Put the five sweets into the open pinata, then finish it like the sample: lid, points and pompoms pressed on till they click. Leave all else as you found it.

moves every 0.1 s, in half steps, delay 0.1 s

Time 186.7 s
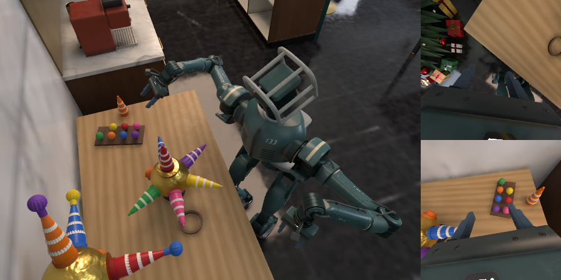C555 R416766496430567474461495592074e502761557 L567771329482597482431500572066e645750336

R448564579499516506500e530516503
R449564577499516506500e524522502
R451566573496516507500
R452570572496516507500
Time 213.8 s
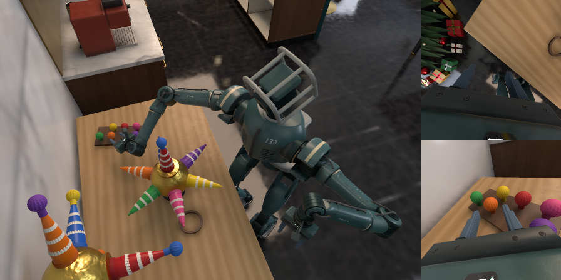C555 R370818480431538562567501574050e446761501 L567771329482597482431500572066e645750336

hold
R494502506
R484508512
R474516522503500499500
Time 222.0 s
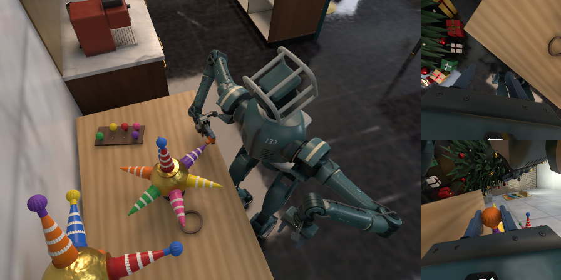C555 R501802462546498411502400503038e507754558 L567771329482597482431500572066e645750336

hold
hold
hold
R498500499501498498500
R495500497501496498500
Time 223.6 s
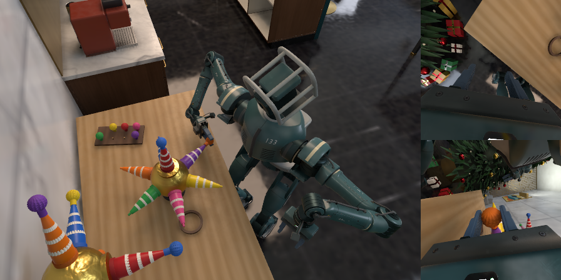C555 R499802459548498412502400503038e503755558 L567771329482597482431500572066e645750336

hold
hold
hold
R494500494500500500506
R490500490
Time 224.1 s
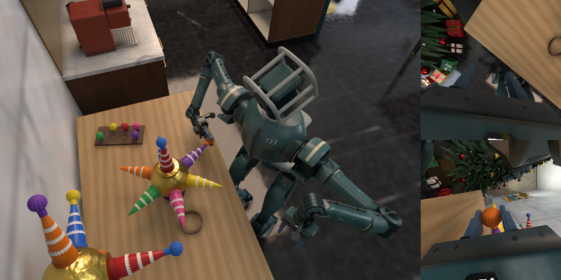C555 R499802459548498412502400503038e503755558 L567771329482597482431500572066e645750336

R487500486
R487500486
R488500489e478498494
R486500488e476494493
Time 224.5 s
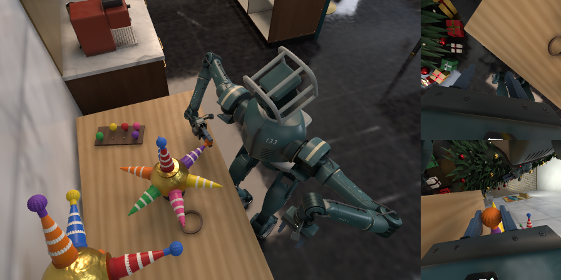C555 R498802458549498413502400503038e500756557 L567771330481597482431500572066e645750336

Re482494495
R485500489
hold
hold
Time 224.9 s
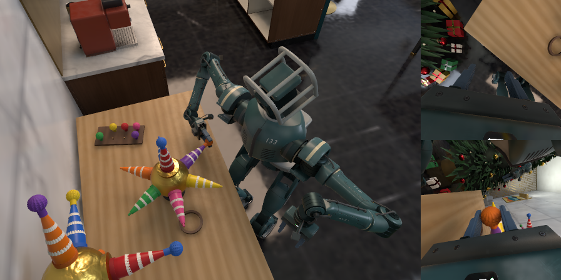C555 R497802457549498413502400503039e497754556 L567771330481597482431500572066e645750336

R491500495
R495500497500502500500e496496500
R498500499500500500500e490490494
R499500502e485486494
R501500503e490486497
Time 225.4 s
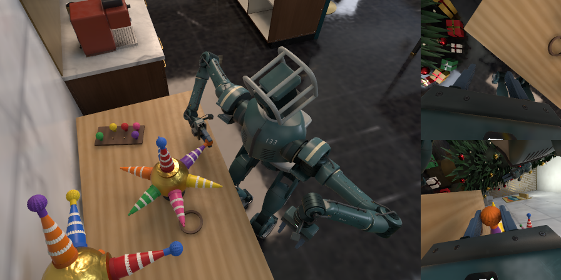C555 R497802457549498413502400503038e496753556 L567771329482597482431500572066e645750336

Re494488499
hold
hold
hold
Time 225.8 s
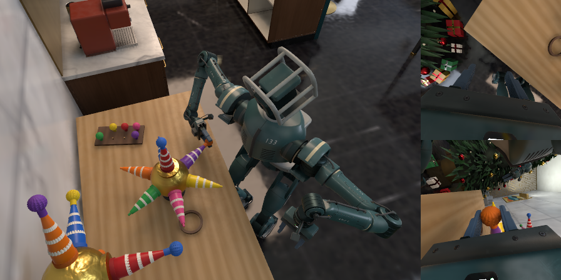C555 R497802457549498413502400503038e494751555 L567771329482597482431500572066e645750336

R500500500
hold
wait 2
R502500501500500500512
hold
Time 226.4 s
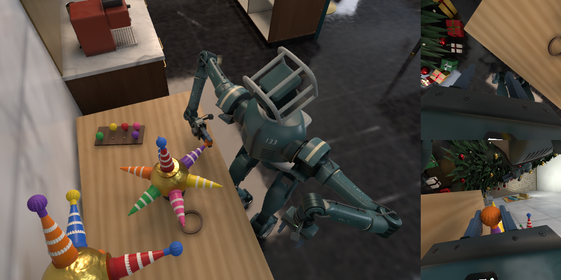C555 R497802457549498413502400503039e494752555 L567771329482597482431500572066e645750336

R500500500
hold
R496500507
R489500524
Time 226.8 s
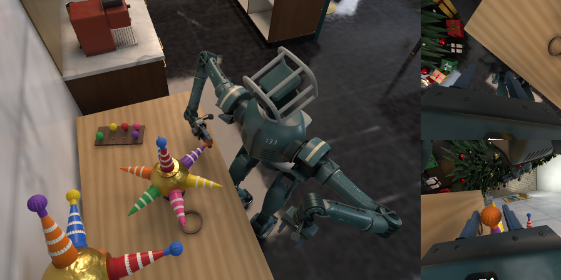C555 R497802457549498413502400503050e494751555 L567771329482597482431500572066e645750336

R478500543
R460502562501498503500
R439502571503498511500
R421504561508500526500e516492504
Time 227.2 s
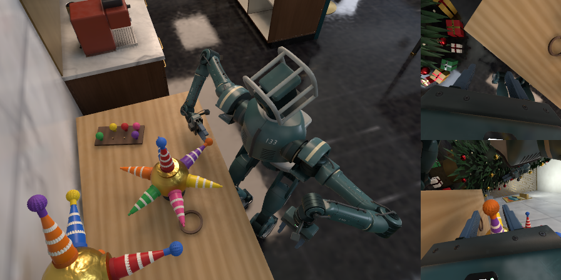C555 R491802467550500413504400503050e497749556 L567771329482597482431500572066e645750336

R412506544513500542500e514502503
R413506531515496550500
R414508525517494551500
R416508521517492551500
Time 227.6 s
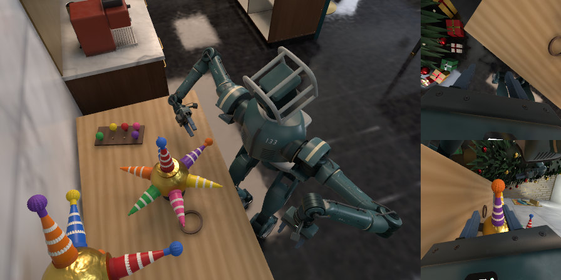C555 R474803476548522415533406494050e500749557 L567771329482597482431500572066e645750336

R417508520517490551500
R417506517517486551500
R417506517518484549500
R417506517519482548500e471508490
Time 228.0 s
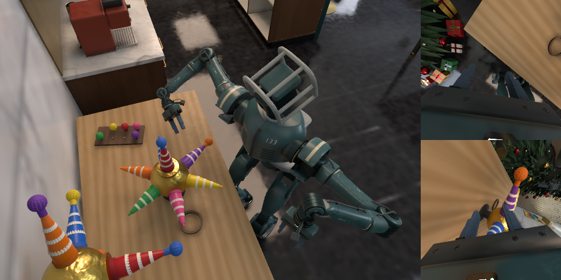C555 R456805480542548423565425488050e496748555 L567771329482597482431500572066e645750336

R416506519519482548500e464512486
R414506518520480546500
R415506516523476545500
R417506517524474543500
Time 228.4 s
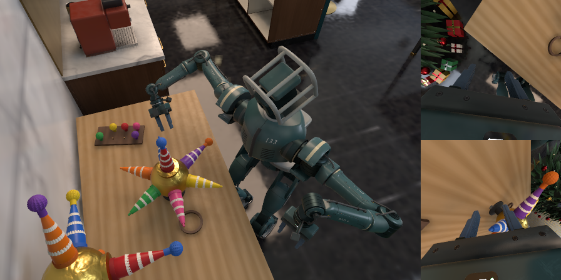C555 R439806483531570436588453491050e488750552 L567771329482597482431500572066e645750336

R416504519525474542500
R416504519526472540500
R414504518527470538500
R414504518528470536500
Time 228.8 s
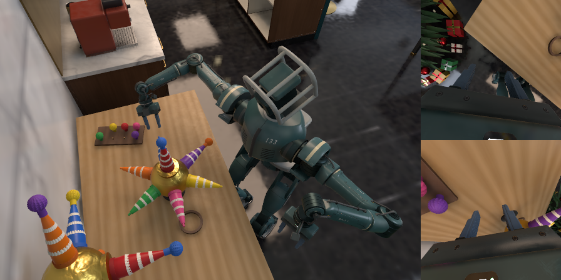C555 R421807487518587455598481504050e479750547 L567771329482597482431500572066e645750336

R413502519529468535500
R415502520530468531500
R416502519533466531500
R416504519534466529500
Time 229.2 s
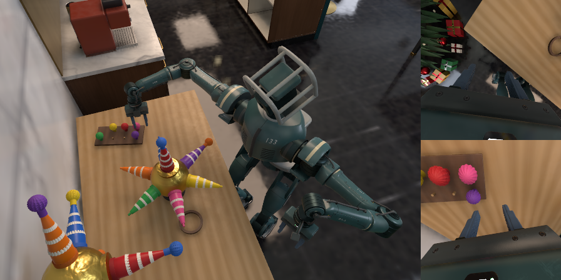C555 R403808490504597476597502525050e469752540 L567771329482597482431500572066e645750336

R413502519535466527500
R413504519536466525500
R413504519537466524500
R415504520539466520500
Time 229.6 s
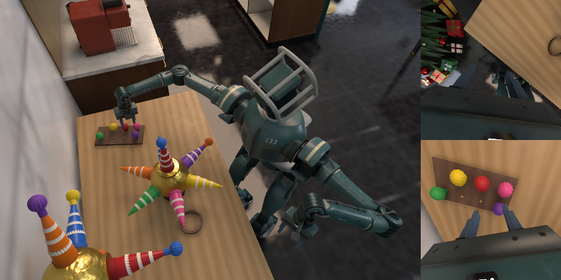C555 R385808494488599500586511550050e460754530 L567771329482597482431500572066e645750336

R416506521540466518500
R424512521538468515500
R438516520532474512500
R460516514525482509500
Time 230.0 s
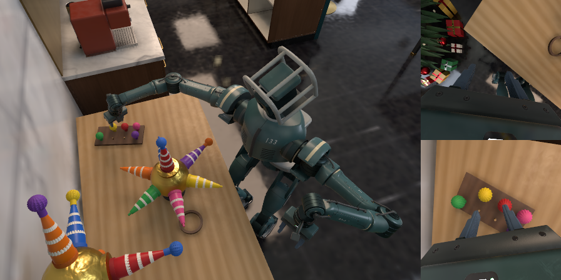C555 R368810498474594521571504570050e453757519 L567771329482597482431500572066e645750336

R479512509515490506500
R493506505
R499502502502498501500
hold
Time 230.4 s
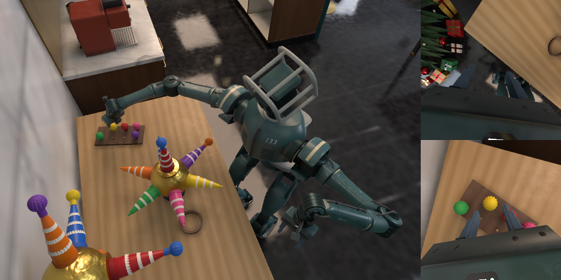C555 R364812500469591528567500575050e451758515 L567771329482597482431500572066e645750336

R500500500
R497506501
R494518503
R489532507500502500500
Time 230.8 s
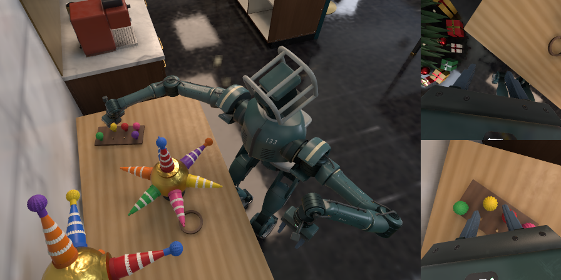C555 R364812500468591528566500575050e451758515 L567771329482597482431500572066e645750336

R484544512
R483552513
R485550514
R487542515
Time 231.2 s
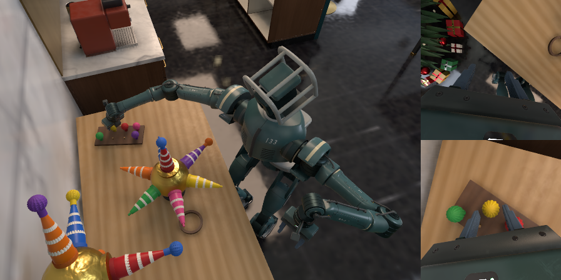C555 R361822502469591528567500574050e449761511 L567771329482597482431500572066e645750336

R490528510
R495516504
R497506501
hold
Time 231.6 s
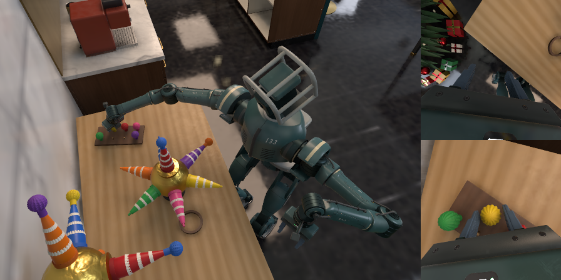C555 R359828504469591528567500574050e448764507 L567771329482597482431500572066e645750336

hold
R500498500500500500480
hold
R500500500
hold
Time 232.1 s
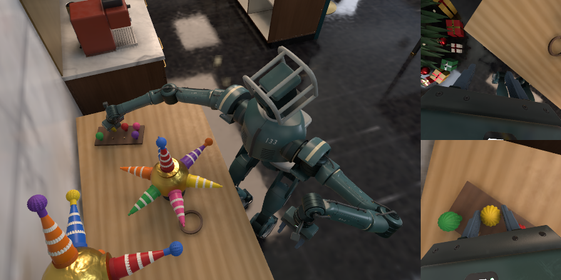C555 R359827504469591528567500574041e448764507 L567771329482597482431500572066e645750336

hold
hold
hold
hold
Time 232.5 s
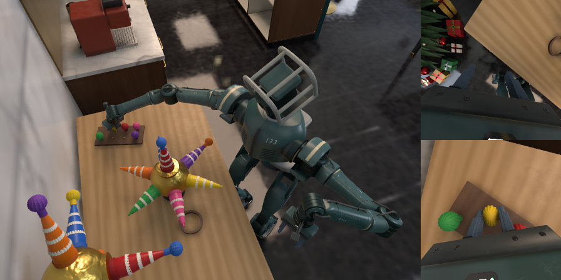C555 R359827504469591528567500574032e448764507 L567771329482597482431500572066e645750336

R500500500500500500497
hold
hold
hold
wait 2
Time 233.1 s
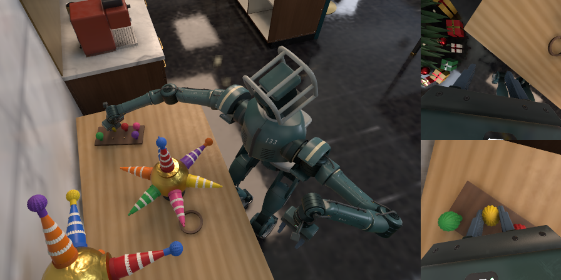C555 R359827504469591528567500574033e448764507 L567771329482597482431500572066e645750336

R500494500500500500497
R500478500
R503454499
R504424498497500501507
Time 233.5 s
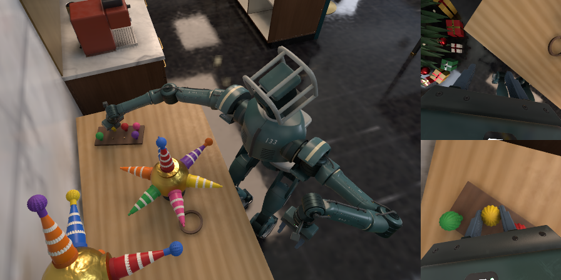C555 R359826504469591528567500574036e448763508 L567771329482597482431500572066e645750336

R512404495489502496500
R528400491473504491507
R546410485460506486500
R559420481452506484507
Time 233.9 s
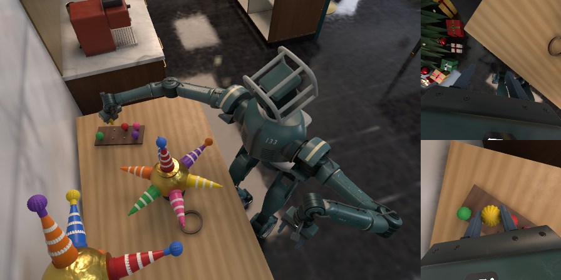C555 R362808503471594520568505573038e450757514 L567771329482597482431500572066e645750336

R570430478448506482500
R581440475449508480500
R591452474447508479500
R597468472448506477500
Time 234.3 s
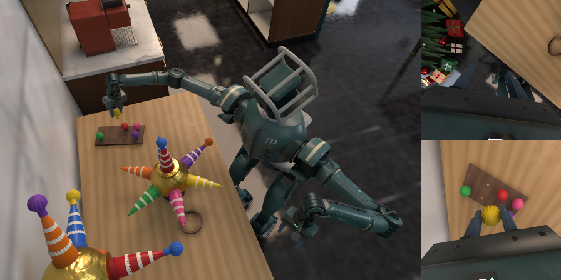C555 R376792499483598488573520566038e457753526 L567771329482597482431500572066e645750336

R601484473448506477500e564496573
R604500472449506476500e570500570
R602514471448506475500e573500565
R598526471448506475500e570498554
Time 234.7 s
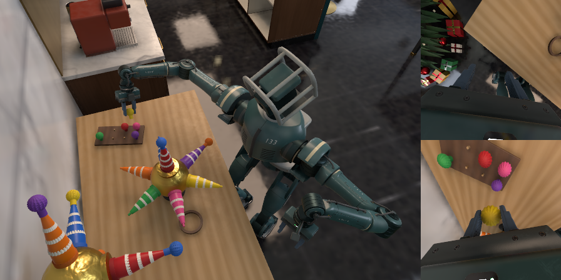C555 R394788494495591459578529555038e470752540 L567771329482597482431500572066e645750336

R590540471449506473500e565500544
R586550471451504472500e552510534
R576552468451504472500e539512525
R565552468455504474500
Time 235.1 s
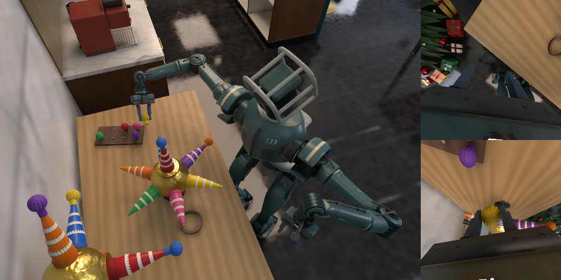C555 R416795488510568427586531540038e483753550 L567771329482597482431500572066e645750336

R550546469464502479500
R532530472476500486500
R518514480486500492500
R508504491493500496500
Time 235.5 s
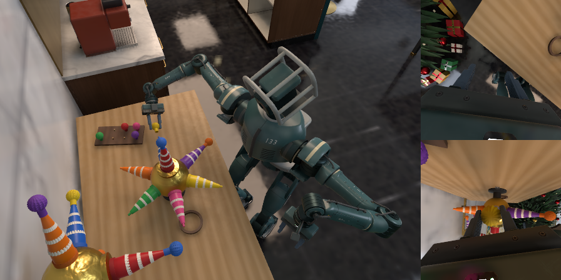C555 R426804482517544412591527531038e486755551 L567771329482597482431500572066e645750336

hold
hold
R501500494
R502500488
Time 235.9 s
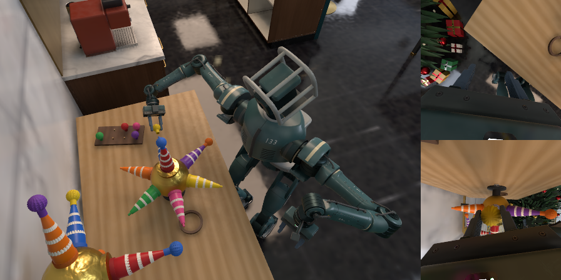C555 R427804480518541410592526530038e485756551 L567771329482597482431500572066e645750336

R504498481502498501500
R505498480
R504498481500498500500
R502498488500498500500
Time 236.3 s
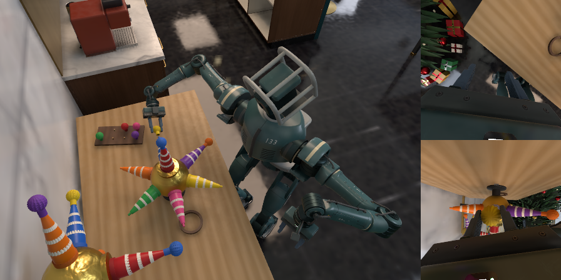C555 R428804478518541411591526531038e485755551 L567771329482597482431500572066e645750336

hold
R501500498
hold
hold
R502500497
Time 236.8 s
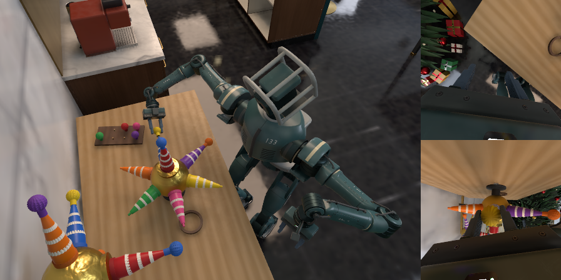C555 R428804475519542411591526532038e484755550 L567771329482597482431500572066e645750336

R503500495
R504500493
R505500491
R503500490
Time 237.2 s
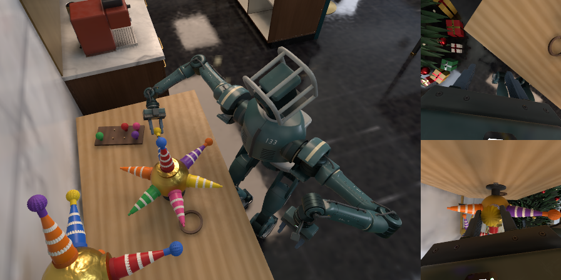C555 R429804474519542411591526532038e484755551 L567771329482597482431500572066e645750336

R502500492
hold
hold
hold
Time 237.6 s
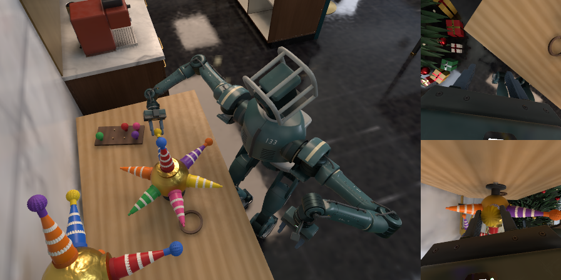C555 R430804473519542411591526532038e484755551 L567771329482597482431500572066e645750336

R501500494500500500506
R503500486
R506500481
R505500482
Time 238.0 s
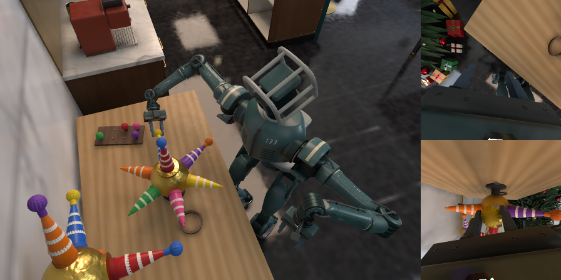C555 R430804471519542411591526532038e484755550 L567771329482597482431500572066e645750336

R505498482
R506500481
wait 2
R505500487
R505500491
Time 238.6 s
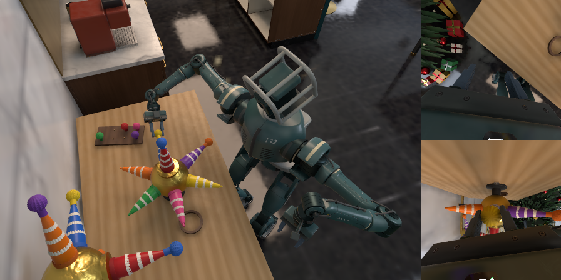C555 R430804471518542411591526531038e484755551 L567771330482597482431500572066e645750336

R503500495500500500500
R501500498
R500500500
R500502500
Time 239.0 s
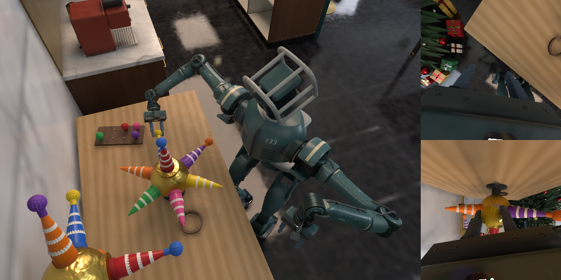C555 R430804471518542411591526531038e484755551 L567771329482597482431500572066e645750336

hold
hold
R502500501500500500512
hold
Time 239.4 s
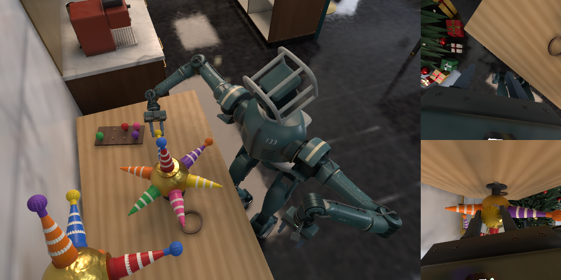C555 R430804471518542411591526531038e484755550 L567771329482597482431500572066e645750336

hold
hold
R498500503
R496494516
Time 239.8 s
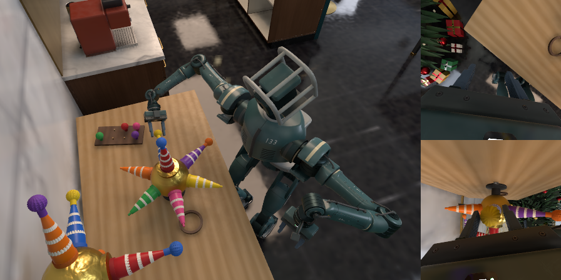C555 R430804471518542411591526531050e485755551 L567771329482597482431500572066e645750336

R494486531
R490478545
R483476550501498498500
R460480537496492495500
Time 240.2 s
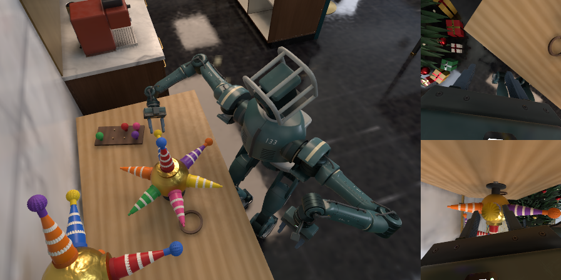C555 R429802477518542411591526531050e486755552 L567771329482597482431500572066e645750336

R435486518491486492500
R415490495491480495500
R405492480497478501500
R402496469510480515500
